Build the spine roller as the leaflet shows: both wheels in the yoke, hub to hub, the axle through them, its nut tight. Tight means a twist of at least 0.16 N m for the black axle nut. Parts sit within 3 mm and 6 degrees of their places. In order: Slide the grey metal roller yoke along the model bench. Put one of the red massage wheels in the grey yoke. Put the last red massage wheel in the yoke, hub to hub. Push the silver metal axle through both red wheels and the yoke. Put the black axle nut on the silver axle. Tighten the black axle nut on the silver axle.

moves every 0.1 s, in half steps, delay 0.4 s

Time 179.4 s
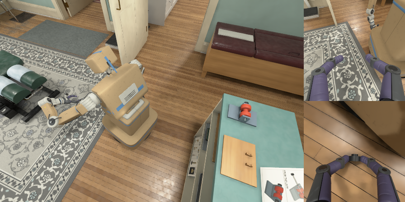C555 R474908527507587451401500486022t500481647i500520647e475790559 L322793460552558563577500436051t500534646i500466647e320756376

Ri500464480
R500496500
R500488503
R499478506
R500462510
R499450513
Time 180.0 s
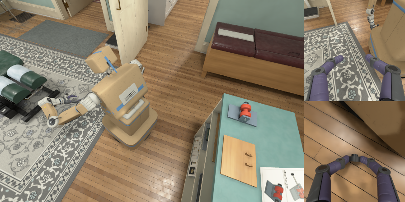C555 R474908527507587451401500486019t500482645i500518646e475790559 L322793460552558563577500436051t500534646i500466647e320756376

R498454511
R499468506
R500482503
hold
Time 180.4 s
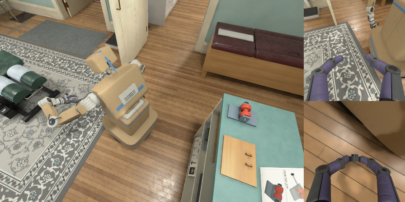C555 R474902529507587451401500486019t500482645i500518646e477786564 L322793460552558563577500436051t500534646i500466647e320756376

hold
hold
R497490507e494492509
R494476516e496480518
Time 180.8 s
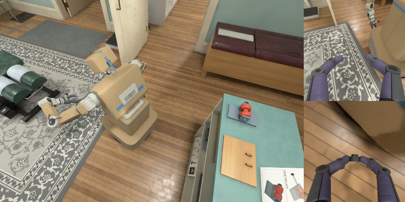C555 R474896530507587451401500486019t500482645i500518646e480780569 L322793460552558563577500436051t500534646i500466647e320756376

R491454531
R484434543500502500500
R476420552500506500500
R468410558500508500500
R455404557500512500500
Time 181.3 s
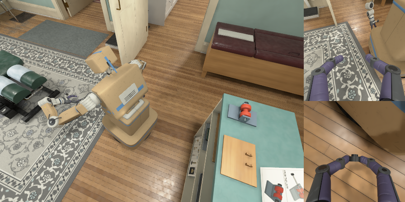C555 R473894532507587451401500486019t500482645i500518646e480778571 L322793461552558563577500436051t500534646i500466647e320756376

R441406552500516500500
R429404551500518500500
R423406548499518498500
R419402548499518498500e487454517
